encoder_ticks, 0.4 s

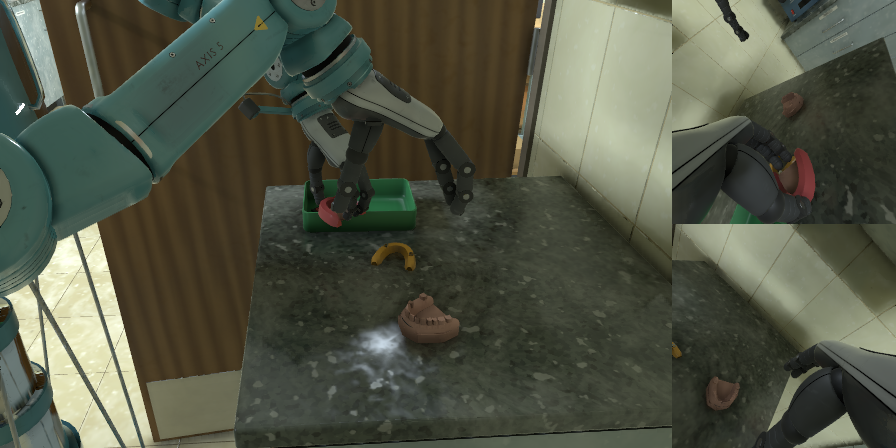R joints 49 14 -45 91 17 -88 43, 559 -96 209, 0 0 -100, 100 0 0, 96, tips 15 -12 123, 21 106 124, 4 106 125. L joints 61 40 -85 85 66 -36 1, 507 150 80, 0 0 -100, -69 73 0, 47, tips 15 -13 124, 21 -75 126, 4 -76 125. Torso joints 446. Camera 473 -595 461, 4 87 -49, 100 -5 -1
2611,2212,1538,3082,2245,1046,2541,96,15,-12,123,21,106,124,4,106,125,2739,2501,1086,3014,2797,1634,2061,47,15,-13,124,21,-75,126,4,-76,125,446

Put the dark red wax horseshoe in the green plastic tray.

2611,2212,1538,3082,2244,1046,2541,96,15,-12,123,21,106,124,4,106,125,2686,2523,1142,3052,2576,1583,2361,33,16,-33,122,21,-63,123,4,-68,124,446
